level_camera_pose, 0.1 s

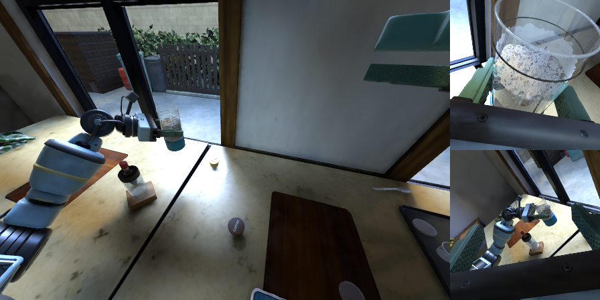R 169 25 182, -75 7 65, 63 36 69, 110. L -173 275 460, 80 35 48, 52 -1 -85, 66. Base. Head 7 39. Camera 496, 0 63 78, 100 0 0
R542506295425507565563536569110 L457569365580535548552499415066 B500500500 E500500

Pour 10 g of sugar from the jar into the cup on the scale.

L457569365580535549552499415055 B492502492
